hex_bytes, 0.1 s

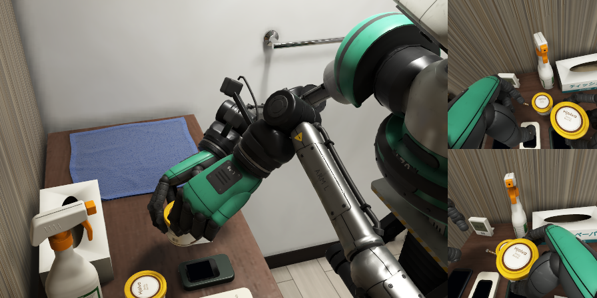R -65 540 568, 4 70 -71, -100 -4 -9, 53, tips 8 10 124, 23 77 126, 3 78 126, -10 43 56, -22 42 51. L -36 463 494, -19 95 25, 79 0 61, 26, tips 15 -18 124, 15 -75 125, 6 -43 74, -10 -41 66, -21 -39 60. Camera 658, 1 56 83, 100 -1 0

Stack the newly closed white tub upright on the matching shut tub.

7ED83D80A7808318909B080080080080080080080080080080080080080080080074F78278C8298C87A8BB3800800800800800800800800800800800800800800800
